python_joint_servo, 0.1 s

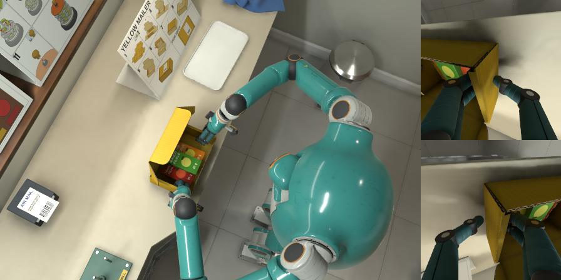R joints 49 47 -42 119 52 -82 -23, 452 -108 859, 32 28 -90, -4 96 29, 25, tips 0 -21 145, 12 20 147, -12 21 146. L joints 48 53 -40 117 62 -74 -34, 457 128 861, 28 -37 -89, 13 93 -34, 6, tips 0 12 145, 12 -12 146, -12 -11 146. Torso joints 473. Base. Camera 337 452 2390, 5 -34 -94, -92 -37 9
right.servo_j([0.856, 0.829, -0.739, 2.077, 0.912, -1.423, -0.409])
right.gripper.move(0.025)
right.move_thumb(0.000, -0.021, 0.145)
right.move_index(0.012, 0.020, 0.147)
right.move_middle(-0.012, 0.021, 0.146)
left.servo_j([0.829, 0.922, -0.700, 2.034, 1.074, -1.296, -0.597])
left.gripper.move(0.006)
left.move_thumb(0.000, 0.012, 0.145)
left.move_index(0.012, -0.012, 0.146)
left.move_middle(-0.012, -0.011, 0.146)
torso.move(0.473)
base.move(0.000, 0.000, 0.000)

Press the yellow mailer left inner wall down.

right.servo_j([0.914, 0.813, -0.747, 2.093, 0.912, -1.512, -0.350])
right.gripper.move(0.028)
right.move_thumb(0.000, -0.023, 0.145)
right.move_index(0.012, 0.022, 0.147)
right.move_middle(-0.012, 0.022, 0.146)
left.servo_j([0.828, 0.921, -0.700, 2.033, 1.075, -1.294, -0.598])
left.gripper.move(0.000)
left.move_thumb(0.000, 0.002, 0.141)
left.move_index(0.012, -0.005, 0.143)
left.move_middle(-0.012, -0.004, 0.143)
